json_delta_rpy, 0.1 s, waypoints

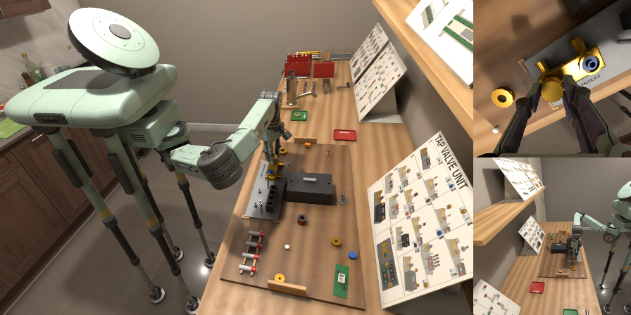R 566 146 74, 0 0 -100, -53 -85 0, 33. Base. Camera 723 -694 727, -28 75 -60, 96 26 -12

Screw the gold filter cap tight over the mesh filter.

{"arm": {"position": {"x": 0.1, "y": -1.0, "z": 0.0}, "rotation": {"roll": 0.0, "pitch": 0.1, "yaw": 0.1}, "grip": 0.36}, "base": {"forward": 0.4, "left": -0.6, "turn_left": 0.0}}
